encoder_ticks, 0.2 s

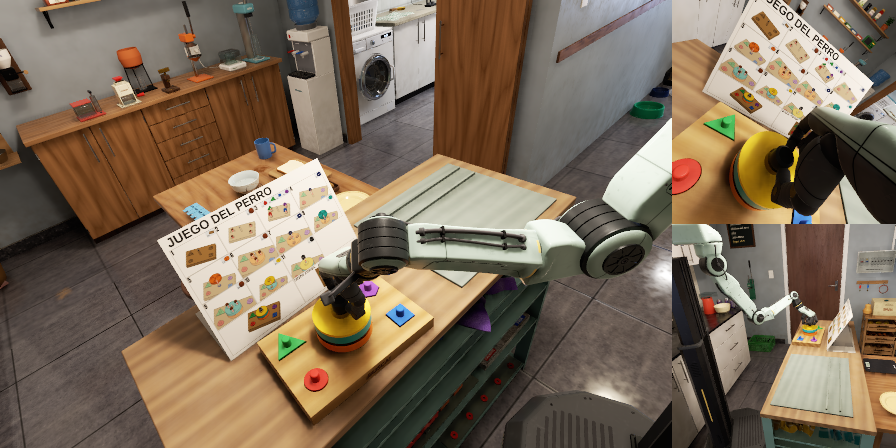R joints -31 26 81 -33 -89 60, 662 234 1008, 0 0 -100, 84 -55 0, 13, tips 20 34 129, 23 78 130, 8 54 76, -13 52 67. Torso joints 809. Base. Camera 388 665 1590, 42 -69 -59, -89 -43 -13
1692,2342,2969,1674,1036,2728,13,20,34,129,23,78,130,8,54,76,-13,52,67,809,0,0,2048

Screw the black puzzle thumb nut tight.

1690,2347,2959,1672,1038,2733,13,20,33,129,23,79,130,8,54,76,-13,52,67,809,0,0,2048
